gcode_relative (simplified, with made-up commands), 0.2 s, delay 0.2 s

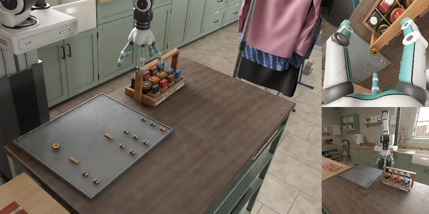R 510 232 1084, 1 -1 -100, 98 -19 1, 157, tips 0 -87 148, 87 -28 146, 50 69 148, -51 69 148, -87 -28 146. Base. Camera 1215 -725 1683, -43 70 -57, 82 57 9

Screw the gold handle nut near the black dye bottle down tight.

G91 G1 X-0.6 Y-0.3 Z3.9 A-0.1 B0.1 C1.0 S156.8
M100 (thumb) 0.0 6.4 0.1
M100 (index) -4.7 1.0 -0.1
M100 (middle) -2.3 -3.7 0.3
M100 (ring) 2.4 -3.7 0.3
M100 (little) 4.7 1.7 0.2
